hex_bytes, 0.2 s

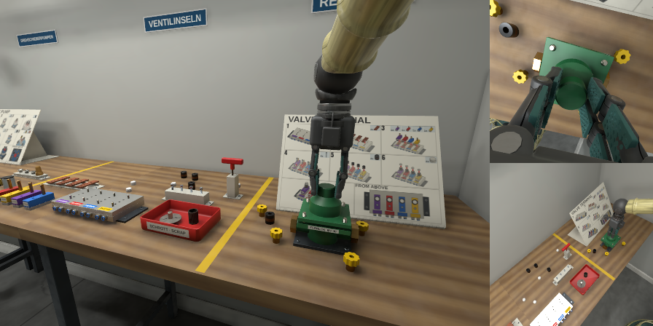R 176 185 493, -1 100 0, 94 0 -35, 34. Base. Camera 321, 0 26 96, 100 1 0

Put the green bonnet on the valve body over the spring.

807805834800800800C77800800800
